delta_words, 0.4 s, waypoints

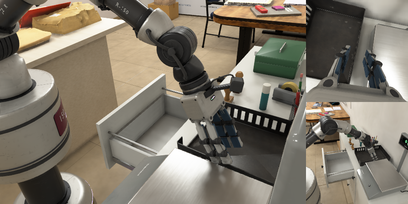R 137 420 447, 39 89 -24, -59 4 -80, 48. Camera 1336, -4 54 84, 100 7 0

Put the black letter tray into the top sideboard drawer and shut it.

R right 31 down 63 near 17 tipaway 0 close 28
